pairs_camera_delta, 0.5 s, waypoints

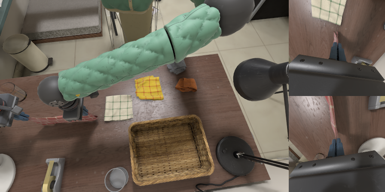R -495 89 602, 1 40 92, 9 91 -40, 2. L -249 68 608, 1 39 92, 9 92 -39, 3. Base. Camera 740, -1 -40 -92

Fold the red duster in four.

R: position x=+0 y=+0 z=+0 rotation rx=+0.4 ry=+0.1 rz=+0.3 grip=-1 | L: position x=+1 y=+1 z=+0 grip=+1 | base forward=+0 left=+0 turn_left=+0.0
